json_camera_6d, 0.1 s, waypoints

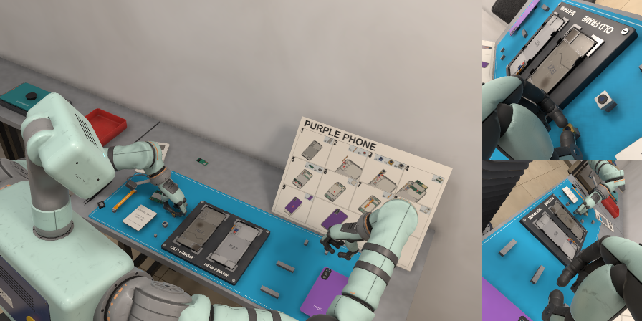R 222 219 1110, -4 75 66, -85 -38 38, 1, tips 15 29 91, 15 50 92, 6 36 62. L -192 157 1398, -4 75 65, -89 -33 32, 1, tips 15 -28 90, 16 -47 92, 6 -37 57. Base. Camera 1053, 4 -75 -66
{"right": {"position": [0.222, 0.219, 1.110], "rotation": [-0.530, 0.540, -0.654, -0.847, -0.376, 0.375], "gripper": 0.001, "thumb": [0.015, 0.029, 0.091], "index": [0.015, 0.050, 0.092], "middle": [0.006, 0.036, 0.062]}, "left": {"position": [-0.192, 0.157, 1.398], "rotation": [-0.461, 0.566, -0.683, -0.886, -0.331, 0.323], "gripper": 0.001, "thumb": [0.015, -0.028, 0.090], "index": [0.016, -0.047, 0.092], "middle": [0.006, -0.037, 0.057]}, "base": [0.000, 0.000, 0.000]}

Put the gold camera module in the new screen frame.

{"right": {"position": [0.222, 0.219, 1.109], "rotation": [-0.529, 0.538, -0.656, -0.847, -0.376, 0.375], "gripper": 0.001, "thumb": [0.014, 0.029, 0.091], "index": [0.015, 0.050, 0.092], "middle": [0.006, 0.037, 0.062]}, "left": {"position": [-0.178, 0.143, 1.382], "rotation": [-0.448, 0.573, -0.686, -0.893, -0.322, 0.314], "gripper": 0.001, "thumb": [0.015, -0.032, 0.089], "index": [0.016, -0.043, 0.090], "middle": [0.006, -0.037, 0.054]}, "base": [0.000, 0.000, 0.000]}
